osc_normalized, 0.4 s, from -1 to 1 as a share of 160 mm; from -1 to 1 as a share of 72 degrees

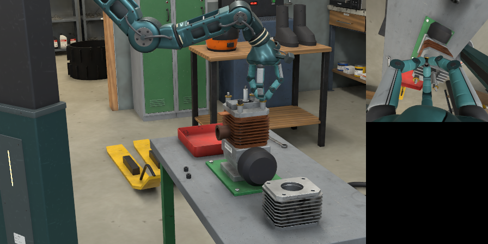R 359 -470 259, 0 0 -100, -71 70 0, 10, tips 0 -13 150, 10 6 151, -12 7 151. Base. Camera -1030 -1163 664, 78 55 -30, 57 -82 -3

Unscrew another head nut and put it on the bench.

[0.003, 0.002, -0.002, 0.001, 0.001, 0.475, 1.00, 0.000, 0.000, 0.000, 0.000, 0.000, 0.000, 0.000, 0.000, 0.000, 0.000, 0.000, 0.000]
